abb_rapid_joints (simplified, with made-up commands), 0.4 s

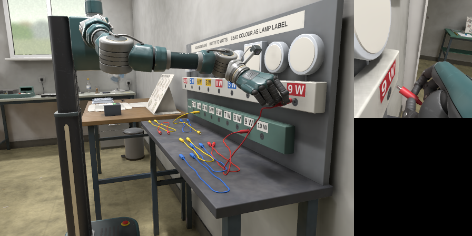R joints 25 69 -27 78 11 -65 118, 555 -668 985, 53 -27 -80, -10 -96 26, 0, tips 21 36 106, 18 57 109, 7 46 61, -10 44 55, -22 42 50. Torso joints 751. Base. Camera 124 -1269 1085, 22 96 -18, 97 -23 -3
MoveAbsJ [24.6,69.0,-26.6,77.9,11.4,-64.5,118.5], v10, fine, tool0;
g_MoveTo 0.3;
Set_thumb [20.8,36.1,105.9];
Set_index [18.3,57.3,108.7];
Set_middle [6.6,45.6,60.7];
Set_ring [-10.4,43.6,54.7];
Set_little [-22.3,42.5,49.6];
Set_torso [750.8];
Set_base [0.0,0.0,0.0];

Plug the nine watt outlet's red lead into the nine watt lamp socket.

MoveAbsJ [24.7,68.9,-26.6,77.8,11.4,-64.6,118.4], v10, fine, tool0;
g_MoveTo 0.2;
Set_thumb [20.3,46.9,99.7];
Set_index [20.4,46.6,102.4];
Set_middle [6.6,45.5,61.5];
Set_ring [-10.5,43.6,55.8];
Set_little [-22.3,42.5,50.7];
Set_base [-0.1,0.0,0.0];
